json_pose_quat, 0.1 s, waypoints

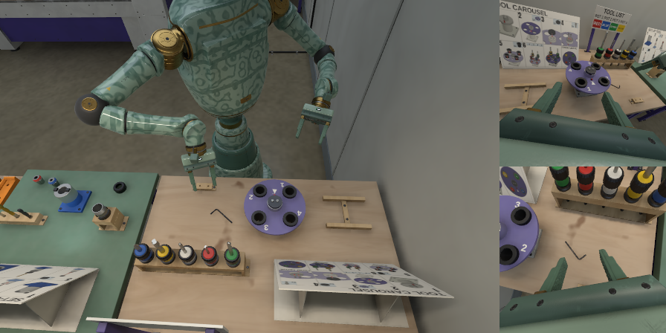R 371 -376 184, 47 -24 -85, -33 -94 9, 61. L 497 17 253, 42 -81 -40, -89 -46 0, 75. Base. Camera 876 -550 971, -47 36 -81, 64 77 -3
{"right": {"position": [0.371, -0.376, 0.184], "rotation": [0.088, 0.950, -0.148, 0.259], "gripper": 0.061}, "left": {"position": [0.497, 0.017, 0.253], "rotation": [0.286, 0.716, -0.436, 0.465], "gripper": 0.075}, "base": [0.000, 0.000, 0.000]}

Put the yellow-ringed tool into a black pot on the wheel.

{"right": {"position": [0.380, -0.405, 0.181], "rotation": [0.120, 0.929, -0.211, 0.280]}, "left": {"rotation": [0.285, 0.717, -0.434, 0.466]}, "base": [-0.001, 0.000, -0.001]}
